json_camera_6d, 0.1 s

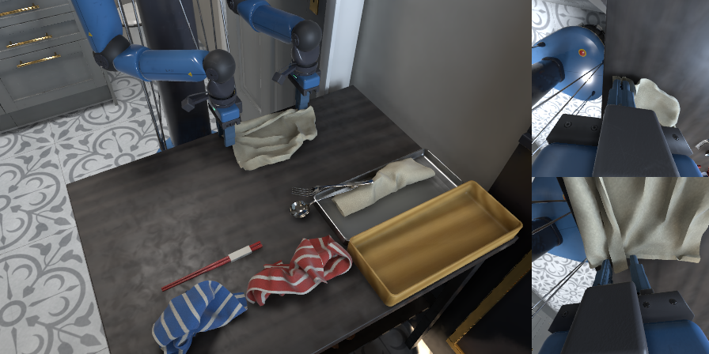R -108 -110 1114, 0 65 76, 46 67 -58, 33. L 104 -210 1199, 1 65 76, 43 68 -59, 3. Base. Camera 790, -1 -65 -76
{"right": {"position": [-0.108, -0.110, 1.114], "rotation": [0.888, -0.348, 0.301, 0.460, 0.671, -0.581], "gripper": 0.033}, "left": {"position": [0.104, -0.210, 1.199], "rotation": [0.904, -0.328, 0.275, 0.428, 0.681, -0.594], "gripper": 0.003}, "base": [0.000, 0.000, 0.000]}

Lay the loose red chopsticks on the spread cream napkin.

{"right": {"position": [-0.107, -0.109, 1.113], "rotation": [0.888, -0.349, 0.300, 0.460, 0.671, -0.582], "gripper": 0.028}, "left": {"position": [0.104, -0.210, 1.199], "rotation": [0.904, -0.328, 0.275, 0.428, 0.681, -0.594], "gripper": 0.005}, "base": [0.000, 0.000, 0.000]}
